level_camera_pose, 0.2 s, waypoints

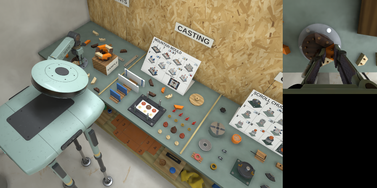R -445 1259 1248, 0 100 0, 78 0 -62, 22. Base. Camera 1318, 4 81 59, 100 -5 0
R389815562500600500578500438022 B500500500

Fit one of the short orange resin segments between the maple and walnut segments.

R389815562500600500578500438012
